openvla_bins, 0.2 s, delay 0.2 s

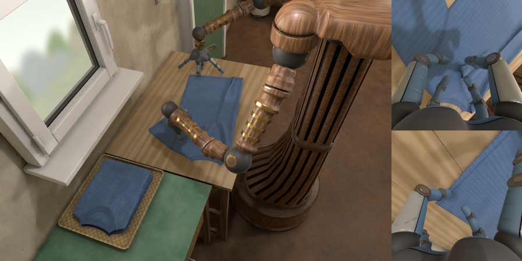R 34 -393 1994, 6 64 77, -24 76 -61, 44, tips 0 -33 178, 145 0 159, 0 31 177, -145 0 158. L -54 -14 1663, 23 29 93, 17 -95 26, 60, tips 0 40 179, 40 0 179, 0 -40 179, -40 0 179. Base. Camera 2135, -6 -63 -77

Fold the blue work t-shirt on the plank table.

121 129 129 128 128 127 45 128 128 128 129 128 127 128 129 129 127 128 127 136 130 127 126 139 156 78 128 128 128 128 128 128 128 128 128 128 128 128 128 128 128
